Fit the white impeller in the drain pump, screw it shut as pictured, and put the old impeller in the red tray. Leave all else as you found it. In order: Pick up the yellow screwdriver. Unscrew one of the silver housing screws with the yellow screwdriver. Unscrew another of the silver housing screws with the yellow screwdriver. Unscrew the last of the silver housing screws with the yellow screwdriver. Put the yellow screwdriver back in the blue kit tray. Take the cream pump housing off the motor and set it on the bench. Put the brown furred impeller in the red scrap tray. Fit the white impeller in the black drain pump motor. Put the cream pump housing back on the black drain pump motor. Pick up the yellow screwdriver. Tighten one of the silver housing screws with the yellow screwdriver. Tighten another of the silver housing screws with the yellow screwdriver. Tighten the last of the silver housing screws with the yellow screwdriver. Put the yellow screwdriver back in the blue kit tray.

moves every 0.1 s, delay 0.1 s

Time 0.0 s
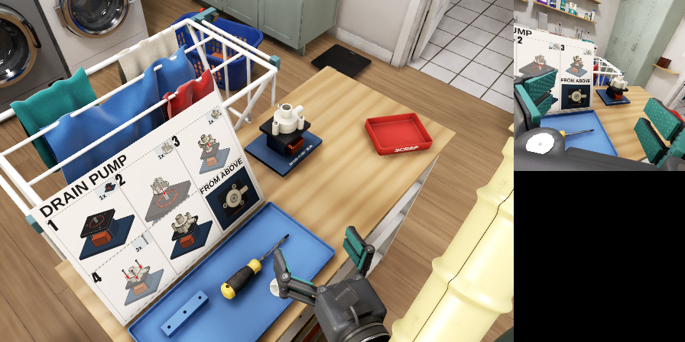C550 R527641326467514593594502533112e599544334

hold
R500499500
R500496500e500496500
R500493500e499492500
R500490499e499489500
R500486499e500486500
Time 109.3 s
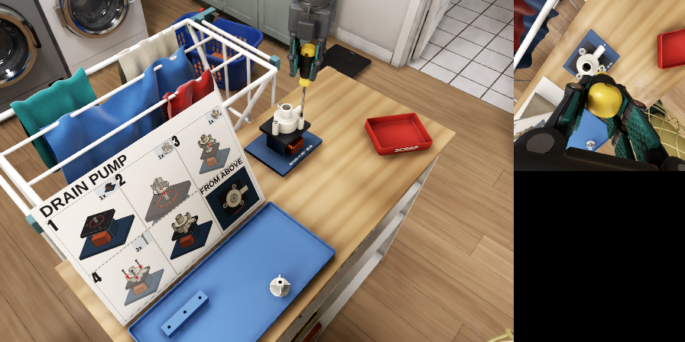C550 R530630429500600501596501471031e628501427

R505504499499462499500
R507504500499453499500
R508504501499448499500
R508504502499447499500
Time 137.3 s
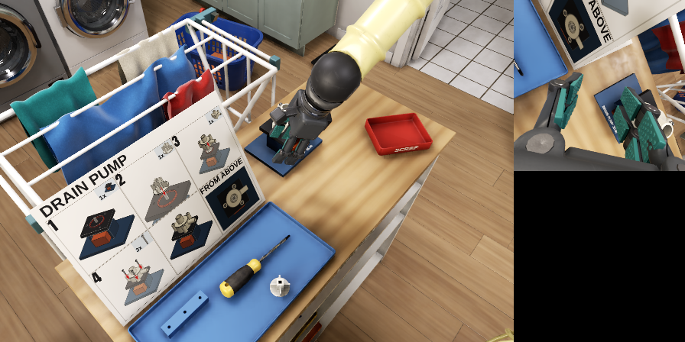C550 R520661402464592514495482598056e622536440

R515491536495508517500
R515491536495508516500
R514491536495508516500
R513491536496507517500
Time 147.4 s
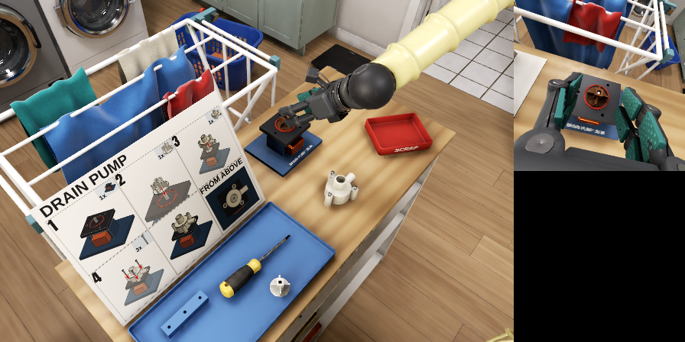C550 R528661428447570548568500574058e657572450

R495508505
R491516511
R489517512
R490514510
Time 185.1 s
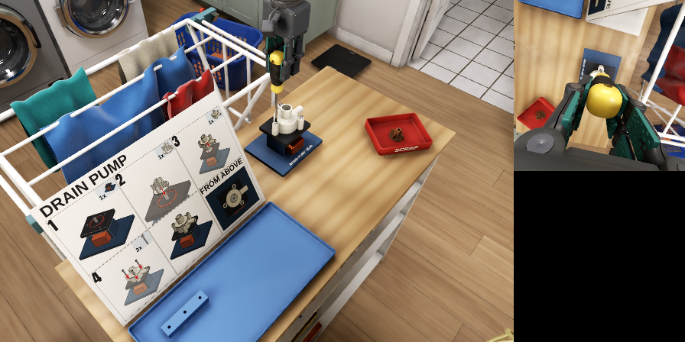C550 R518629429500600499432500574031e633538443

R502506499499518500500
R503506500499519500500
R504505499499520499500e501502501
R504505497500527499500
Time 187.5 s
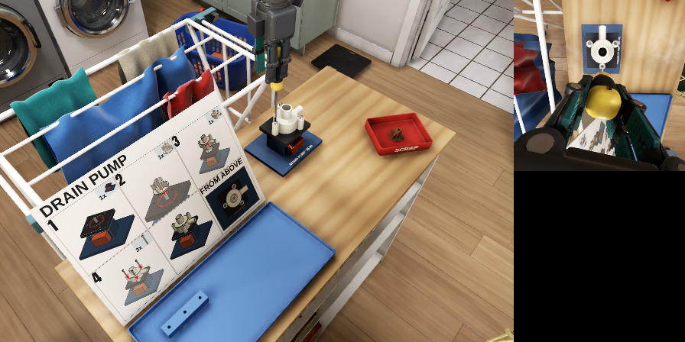C550 R512628425500600500558500419031e621519434

R506501496500448500500
R506500497500448500500
R506500498500448499500
R506499498500449499500
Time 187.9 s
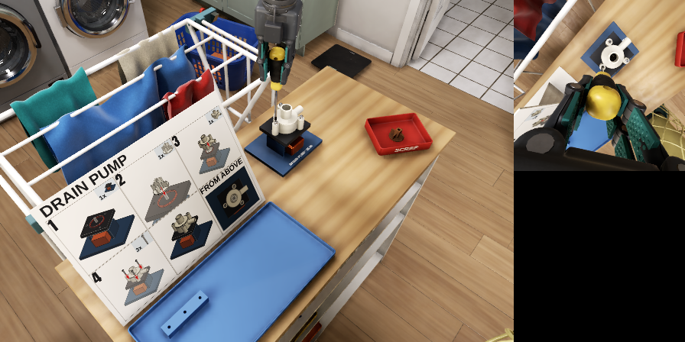C550 R514628424499600500599501485031e625525437

R507500500500450500500
R506500502500450500500
R506500503500450500500e509514507
R504500504500451500500
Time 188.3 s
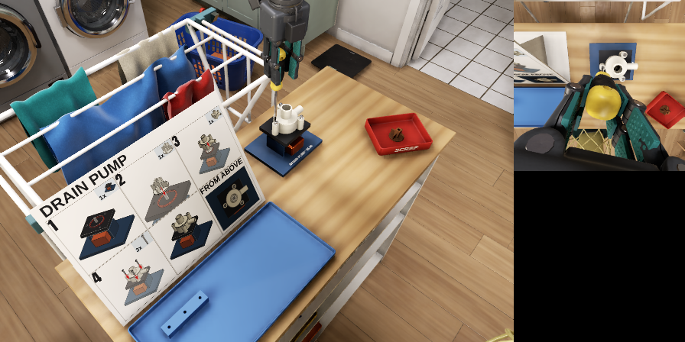C550 R517628424500600500581500559031e629529440

R503500504500451500500
R503500505500451500500
R502500505500450500500
R500499505501450500500
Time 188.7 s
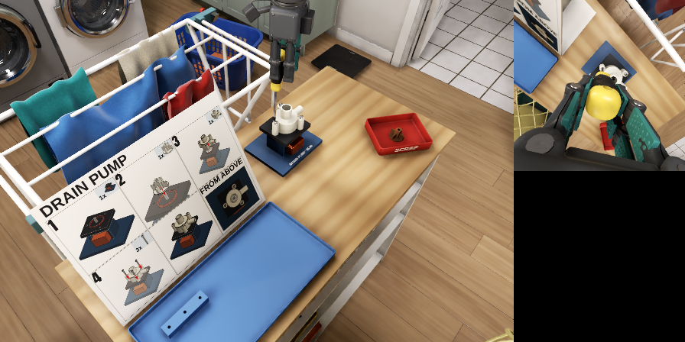C550 R519628426500600499518501598031e633534442

R499500505501451500500
R498500505500451499500
R497499504500450499500e499510502
R496499503500450500500e499510502
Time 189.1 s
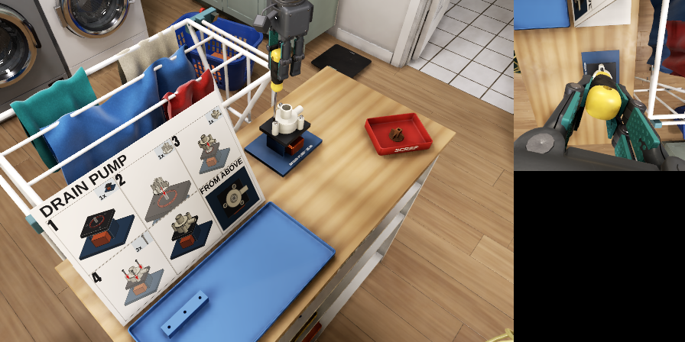C550 R518628429500600499445501584031e633537443

R496500503500450500500e499510502
R496500503500450500500
R495500501500450500500
R495500500501450500500
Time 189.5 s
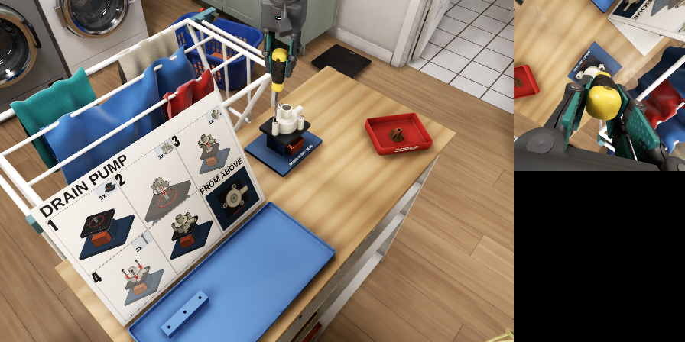C550 R517628430500600499402500522031e633541444

R494499499501450500500
R495499498500454500500
R497500498500472500500
hold
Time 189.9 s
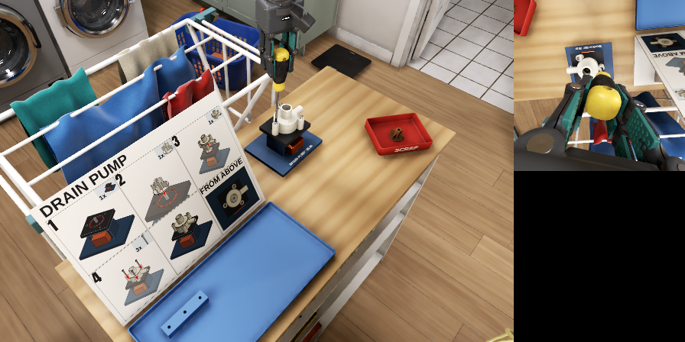C550 R514628430500600500413500450031e631543444

R500499499500499500500
hold
hold
R499501501
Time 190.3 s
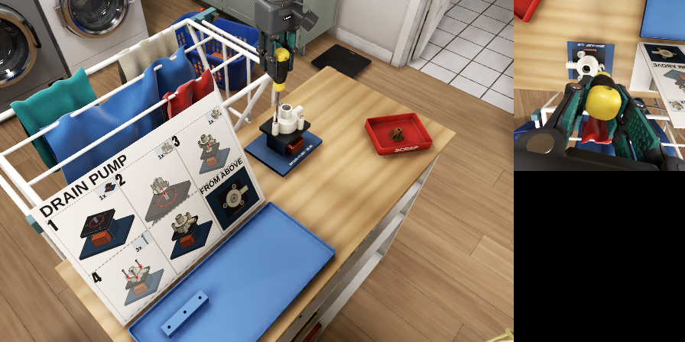C550 R514628430500600500418500443031e631543444

R499502503500499500500
R499505503
R500507501500501500500
R501508500501507500500
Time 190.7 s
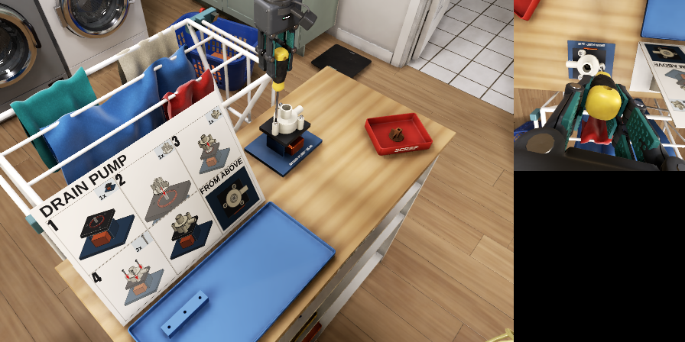C550 R514628431500600499418500443031e630544444

R502508500501515500500
R504508501500527500500
R506508500500538500500e504501501
R507508499500545500500e504500501
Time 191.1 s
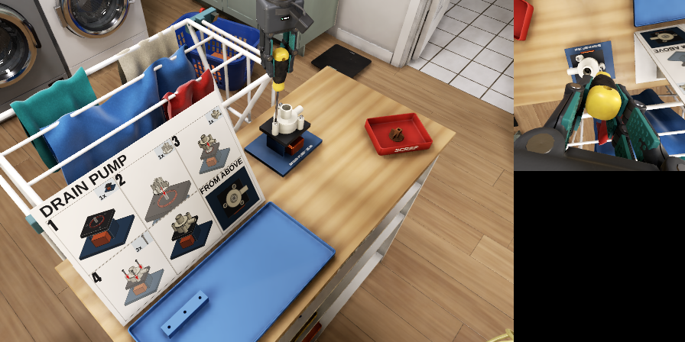C550 R515628431500600500404500470031e631543444

R507508498500549500500e504499501
R506508497499550500500
R505508495499550500500
R505508494499550500500
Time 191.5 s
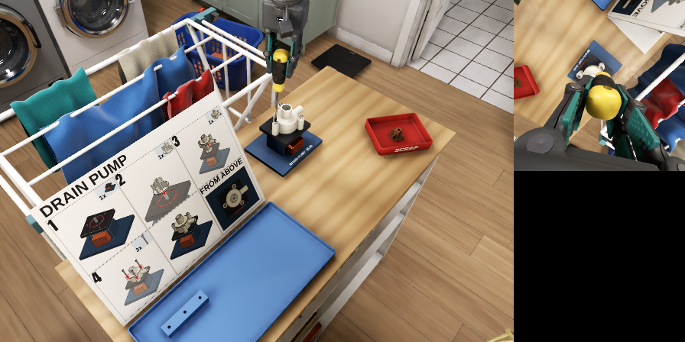C550 R518628430499600500409499542031e634541444

R504508494499550500500
R503508494498551499500
R502508493498550499500
R501508492498550499500
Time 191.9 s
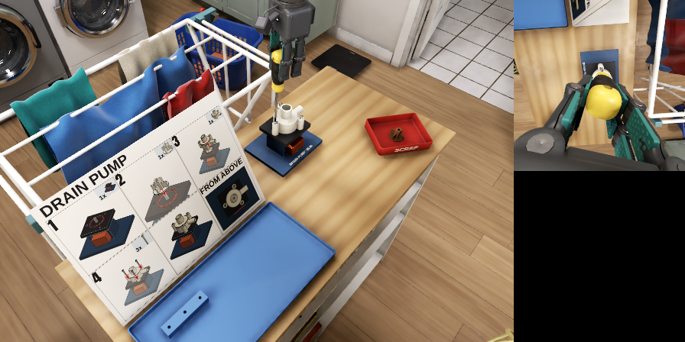C550 R519629428499600501464499593031e634537444

R500508492498550500500e494498498
R498508492498550500500e495498498
R497507493497550500500e493499498
R495507494497550500500
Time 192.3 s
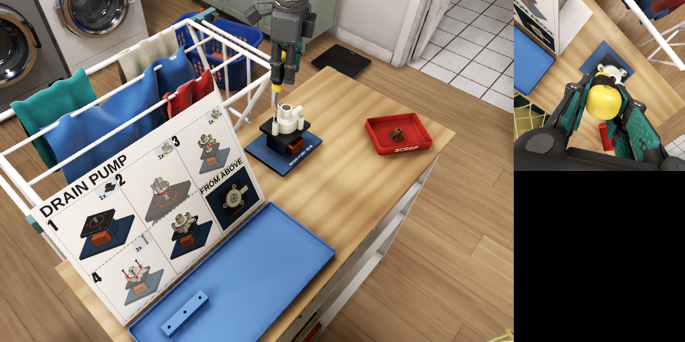C550 R519629425499600502538498593031e632534442

R495507494497550501500
R494507495498551501500
R493507496497552501500
R492507498497553501500
